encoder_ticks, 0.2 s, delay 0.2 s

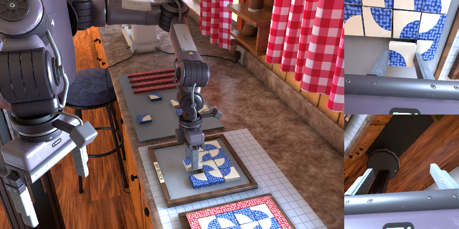R joints -22 140 24 102 -71 43 130, 469 -337 360, 0 0 -100, 0 -100 0, 110. L joints 82 41 -102 96 -67 -9 5, 488 165 59, 7 -7 -99, 66 -74 10, 49. Torso joints 907. Base. Camera 826 -625 762, -39 76 -53, 90 44 -2
1802,3640,2325,3208,1237,2532,3527,110,2976,2520,884,3139,1289,1944,2100,49,907,0,0,2048

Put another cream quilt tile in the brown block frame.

1802,3640,2325,3207,1237,2533,3526,110,2973,2512,884,3131,1292,1944,2098,43,908,0,0,2048
